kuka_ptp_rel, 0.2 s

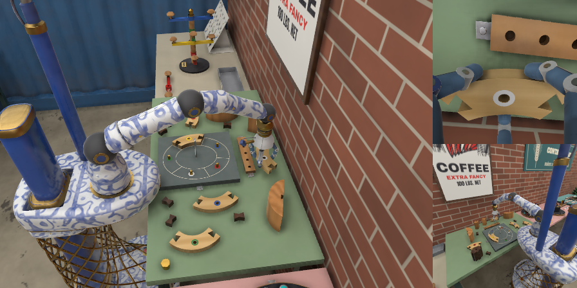R joints -9 64 8 55 -8 61 -51, 664 140 60, 0 0 -100, 39 92 0, 63, tips 0 -37 145, 32 16 145, -40 22 147. Torso joints 584. Base. Camera 366 -856 1068, 8 74 -67, 99 -12 -2

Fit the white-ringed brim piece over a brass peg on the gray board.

PTP_REL {A1 1.11, A2 -7.36, A3 1.58, A4 14.06, A5 -1.73, A6 -6.08, A7 -5.44}
GRIP(47.9)
